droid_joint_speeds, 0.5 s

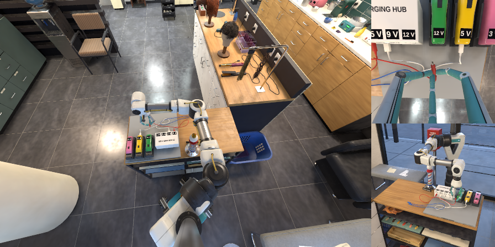R joints 85 38 -84 91 86 -93 27, 640 -195 92, -3 1 -100, 90 43 -3, 4, tips 0 -8 197, 11 8 199, -4 0 198. Torso joints 368. Base. Head -42 60. Camera 52 -53 1027, 37 -33 -87, -67 -74 0

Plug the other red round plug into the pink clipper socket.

[0.02, -0.60, -0.04, -0.73, -0.03, 0.05, 0.23, 0.96, 0.000, 0.000, 0.000, 0.000, 0.000, 0.000, 0.000, 0.000, 0.000, -0.001, 0.000, 0.000, 0.000, 0.00, 0.00]
